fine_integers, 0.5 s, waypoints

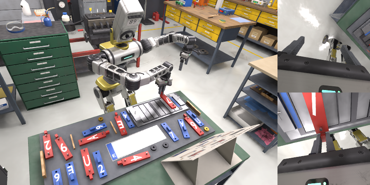R 353 123 75, 0 -7 -100, -25 -97 7, 14. L 319 399 184, 0 0 -100, 24 -97 0, 110. Base. Camera 930 -695 860, -54 55 -63, 67 74 7
35335,12334,7462,30466,-3901,128,1366,31920,39889,18426,31151,3861,-28,11000,0,0,0

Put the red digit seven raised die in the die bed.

35365,12368,5243,30473,-3914,191,39,31911,39890,18430,31150,3862,-26,11000,0,-1,-4
